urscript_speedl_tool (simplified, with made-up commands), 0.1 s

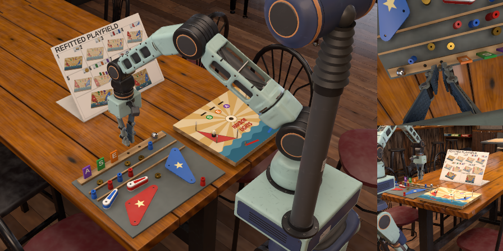R -205 1073 1315, 0 100 1, -70 0 -72, 11. Base. Camera 1154, 0 61 79, 100 0 0

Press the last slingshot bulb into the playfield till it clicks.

speedl(in_tool([0.063, -0.187, -0.129, 0.00, 0.00, 0.00]), a=5)
rq_move(255)
set_base([0.000, 0.000, 0.00])
